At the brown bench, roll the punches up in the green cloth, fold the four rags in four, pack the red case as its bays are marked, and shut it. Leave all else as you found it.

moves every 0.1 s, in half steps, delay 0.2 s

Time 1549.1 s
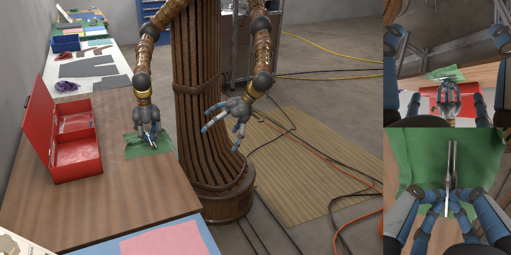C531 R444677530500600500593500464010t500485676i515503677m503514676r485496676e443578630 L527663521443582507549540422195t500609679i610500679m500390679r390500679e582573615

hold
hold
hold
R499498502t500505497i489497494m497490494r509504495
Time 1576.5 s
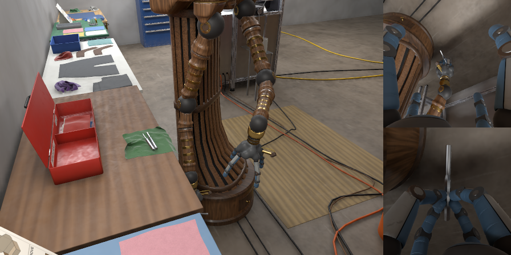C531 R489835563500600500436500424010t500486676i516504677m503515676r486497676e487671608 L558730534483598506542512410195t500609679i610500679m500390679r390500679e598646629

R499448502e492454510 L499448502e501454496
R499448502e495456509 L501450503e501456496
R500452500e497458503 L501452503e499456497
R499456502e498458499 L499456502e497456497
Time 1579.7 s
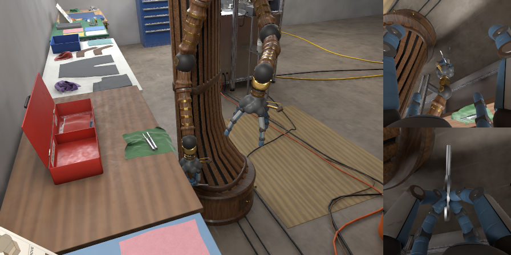C531 R489775563500600500436500424010t500486676i516504677m503515676r486497676e487611607 L558670534483598505542512410195t500609679i610500679m500390679r390500679e598586629

R505414491498476499500
R505410491500474500500
R506408489500472500500
R509408488501472498500
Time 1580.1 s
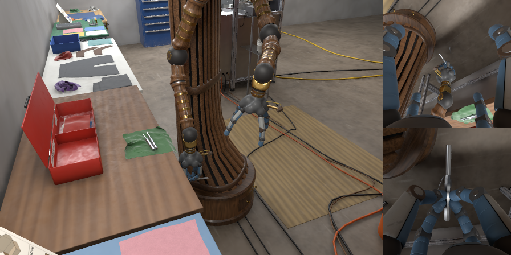C531 R491761560500600500448499415010t500486676i516504677m503515676r486497676e477606617 L558670534483598506542512410195t500609679i610500679m500390679r390500679e598585629

R509410488501474498500e434460512
R507410488501474498500
R507410488500472500500
R506408489500472500500
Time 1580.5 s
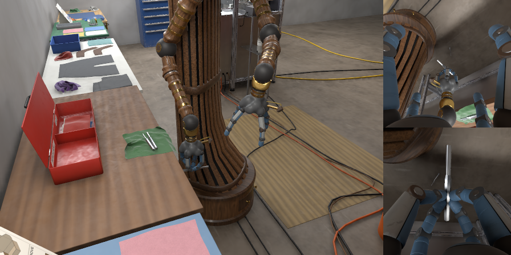C531 R492741558500600500466500406010t500486676i516504677m503515676r486497676e463597623 L558670534483598506542512410195t500609679i610500679m500390679r390500679e598585629

R506408489500472500500
R507408488501472498500e445456488
R505410487501470498500e443456481
R500414489500470500500e444454477
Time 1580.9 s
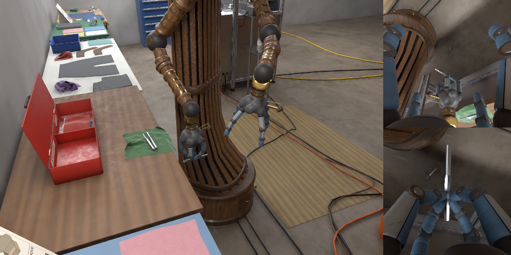C531 R494722555500600500487500401010t500486676i516504677m503515676r486497676e451588624 L558670534483598506542512410195t500609679i610500679m500390679r390500679e598585629

R498414489500468500500
R498414489500468500500
R499414491500468500500
R501414492500468500500e471466498
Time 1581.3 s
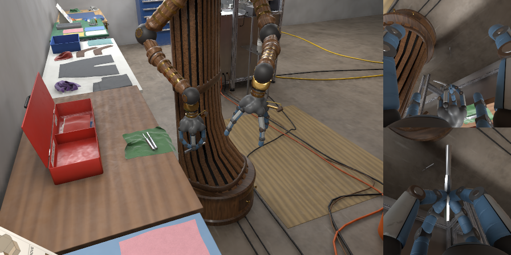C531 R494703552500600500510500401010t500486676i516504677m503515676r486497676e439578620 L558670534483598506542512410195t500609679i610500679m500390679r390500679e598585629

R500414489500468500500e492482522
R499416491501468498500e501490532
R499416491500468500500e503494531
R497418490500468500500e508498529
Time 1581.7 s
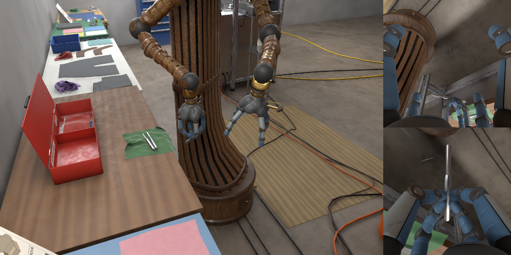C531 R494684549500600499534499406010t500486676i516504677m503515676r486497676e432570620 L558670534483598506542512410195t500609679i610500679m500390679r390500679e598585630

R475440486500468500500e508498529
R447470482500468500500e507496528
R432486481500466500500e507496526
R430488482500466500500e508496524
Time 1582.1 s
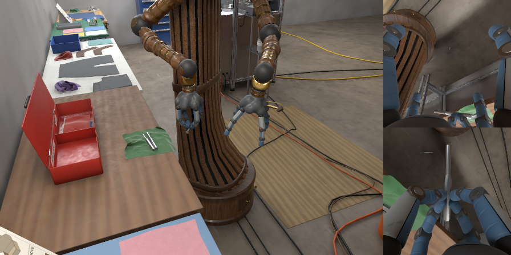C531 R490670546500600500556499417010t500486676i516504677m503515676r486497676e433569628 L559670534483598506542512410195t500609679i610500679m500390679r390500679e598586629

R429488484499466502500e511500523
R430488482499466502500e512504519
R432486483499466502500e513508516
R432486483499466502500e514510514
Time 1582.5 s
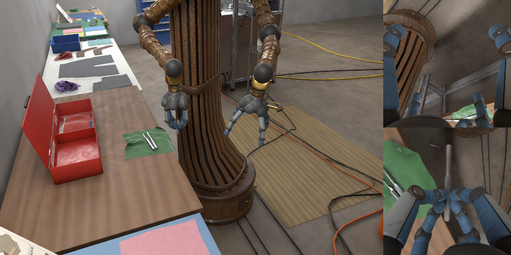C531 R475668542500600500576500435010t500486676i516504677m503515676r486497676e435568633 L558670534483598505542512410195t500609679i610500679m500390679r390500679e598585629

R435496484498470499500e522522510
R440508484498476499500e530532507
R442514485499480502500e535538503
R445514486499482502500e536540496
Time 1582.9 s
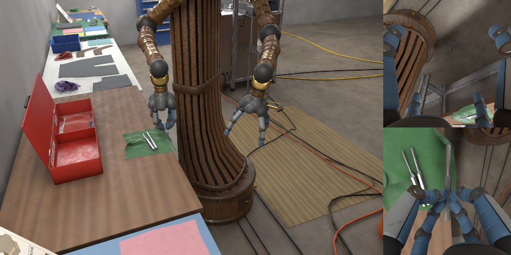C531 R461667538501600500589499454010t500486676i516504677m503515676r486497676e439570637 L558670534483598505542512410195t500609679i610500679m500390679r390500679e598585630

R464510493499488502500e525528496
R487502500499494502500e510512497
hold
R501498503
